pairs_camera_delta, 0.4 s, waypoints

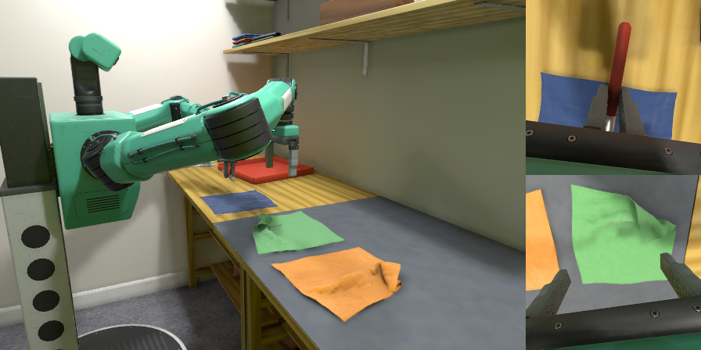R 50 -21 1030, 0 97 24, -50 -21 84, 110. L -137 -3 1463, -12 83 54, 93 -10 36, 14. Base. Camera 443, 0 -97 -25

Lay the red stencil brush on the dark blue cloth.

R: position x=+0 y=+0 z=+0 rotation rx=+0.1 ry=+0.0 rz=+0.0 | L: position x=+26 y=+14 z=-54 rotation rx=+0.0 ry=-1.0 rz=-0.3 grip=-14 | base forward=+0 left=+0 turn_left=+0.0
